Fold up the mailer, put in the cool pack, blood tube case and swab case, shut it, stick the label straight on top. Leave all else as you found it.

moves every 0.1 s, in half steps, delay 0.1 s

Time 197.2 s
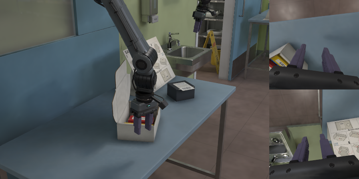C521 R599604767484598509453500412032e634528694 L504650522494600501422496437044e475513525

L446500526500508500500 B488502520
L443500529500508500500 B488502521
L439500527500510500500 B488502522
L438500529501510498500 B487502523
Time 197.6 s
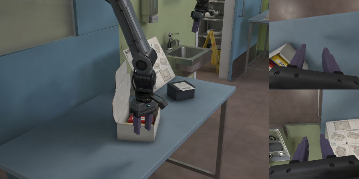C521 R596604768483598508458500409032e636528697 L504650523494600501422496437044e482509519

L437500531501508498500 B486502523
L436498530500508500500 B486502523
L435500532500510500500 B486502524
L435500532500510500500 B486502524
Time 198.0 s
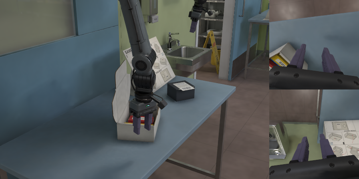C521 R592604768483598507465500406032e637528700 L504650523495600501422496437044e492506512

L436500530500510500500 B487502524
L436500530500510500500 B487502523
L436500530500510500500 B487503523
L440500530500508500500 B487503523
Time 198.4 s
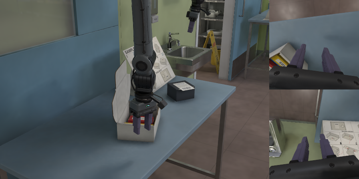C521 R588604768482598505472500404032e639528704 L504650523495600501422496438044e505506506

L441500528500508500500 B487502522
L441500528500508500500 B487501521
L445500528500508500500 B488502520
L447500524500508500500 B489502519
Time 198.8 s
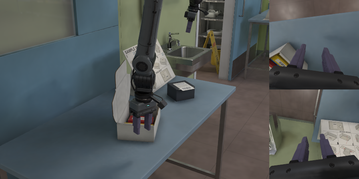C521 R585604768482598504478500402032e640528707 L504650523495600501422496437044e518508501

L449500520500508500500 B490502518
L455500521500506500500 B491501516
L459500521500506500500 B491501515
L464500516500506500500 B492501514
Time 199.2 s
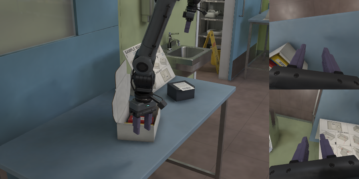C521 R582604767482598503484500401032e640528710 L504650523495600501422496438044e529511499

L467500514500504500500 B493502512
L472500513500504500500 B494501510
L477500511 B495501508
L482500509500502500500 B496501507
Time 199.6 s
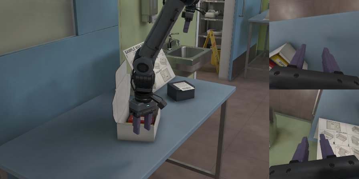C521 R581604767482598502488500401032e641528711 L504650522495600501422496438044e537514497

L485500504 B497501505
L493500501
L502500501
L504500502 B500500501
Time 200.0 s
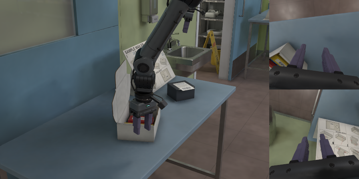C521 R580604767482598502489500401032e641528712 L504650522495600501422496437044e540516497

L501500503500502500500 B499501503
L492500507 B498502505
L483500512500502500500 B497503507
L479500517500504500500 B496504509
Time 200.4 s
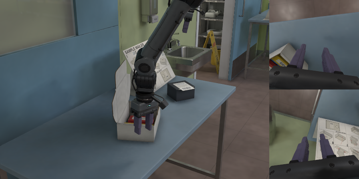C521 R579604766482598502490500401032e640528712 L505650522494600501422496437044e541516496

L478500519500504500500 B496504510
L473500521500504500500e486514507 B496505512
L469500525500506500500 B495506513
L463500527500506500500 B494506515
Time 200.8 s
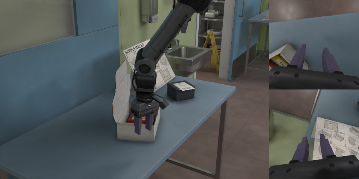C521 R577604765482598501493500400032e640528712 L505650522495600501422497437044e545519495

L464500530500506500500 B493507516
L460500534500508500500 B492507518
L456500533498508499500 B492508519
L454500538500508500500 B492509520
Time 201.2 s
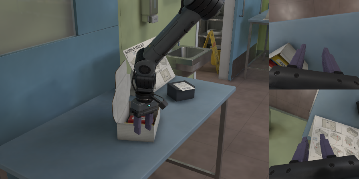C521 R573604762482598501498500400032e639528713 L505650522494600501422496438044e552525493

L450500541500508500500 B492509521
L451500539500508500500 B491509522
L449500543500508500500 B491509522
L449500543500510500500 B491510523
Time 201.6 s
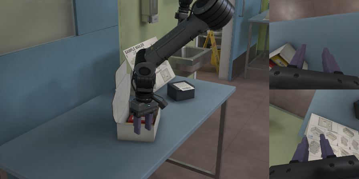C521 R568604758482598499505500400032e637528713 L504650522494600501422496437044e559532492

L444500545500510500500 B491510523
L447500544500508500500 B490510524
L446500546500508500500 B490510524
L447500544500510500500 B490510524
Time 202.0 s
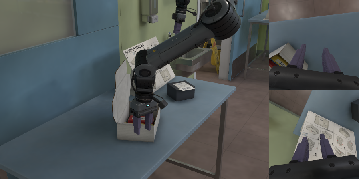C521 R564604753482598498512500401032e635528713 L504650522494600501422496437044e565540493

L445500543500510500500 B490510523
L449500543500510500500 B491510523
L449500543500510500500 B491509523
L448500540498508499500 B491509522
